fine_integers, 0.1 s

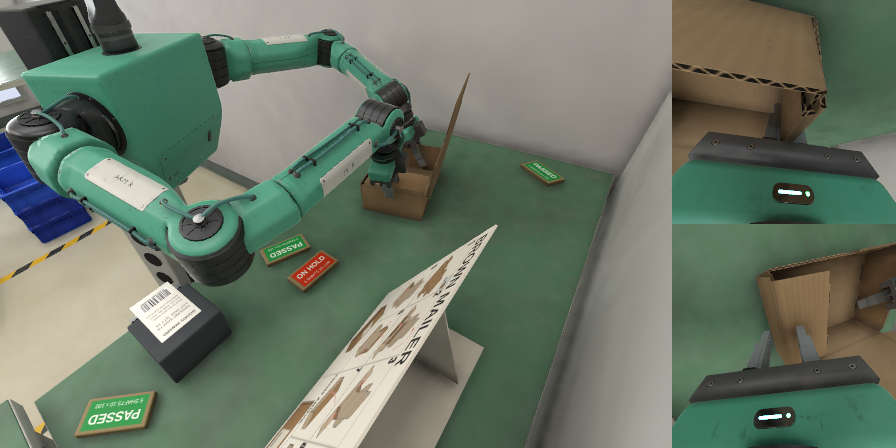R 645 40 869, 9 35 -93, 11 93 36, 37. L 701 272 808, 51 -6 -86, 12 99 0, 9. Base. Camera 741 -626 1339, -26 71 -66, 95 29 -7
64514,3967,86914,1873,30115,5526,3670,70108,27160,80776,1554,26032,-408,876,0,0,0

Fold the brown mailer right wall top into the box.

64820,5222,86333,1929,29712,3585,3693,69912,27211,78397,1566,26097,-449,617,6,9,1
